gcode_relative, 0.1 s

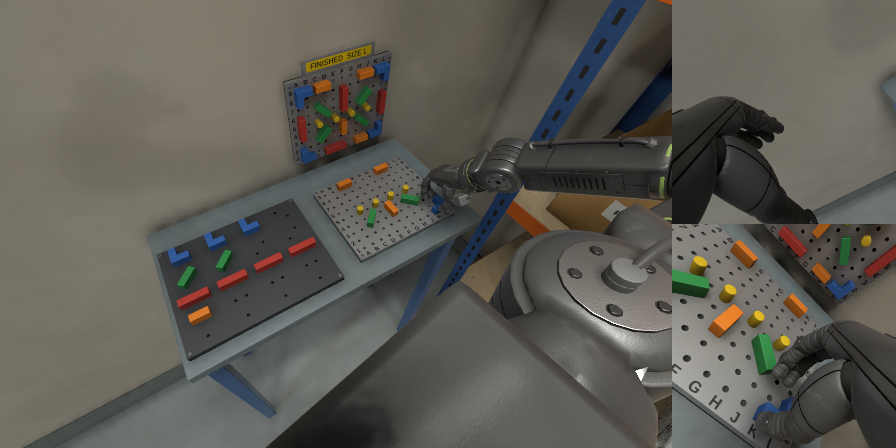R 342 -513 941, 0 -1 -100, 99 -12 0, 30, tips 13 18 105, 20 61 105, 6 61 105, -8 34 54, -18 33 47. L 460 219 1209, 0 0 -100, -100 0 0, 81, tips 13 10 103, 18 -89 104, 3 -90 105, -11 -90 102, -24 -88 86. Base. Head -38 53. Camera 110 -47 1481, 47 -37 -80, -62 -78 0

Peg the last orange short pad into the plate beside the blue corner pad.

T1 G91 G1 X3.5 Y20.2 Z1.1 A0.4 B-0.2 C-0.5 S31.0
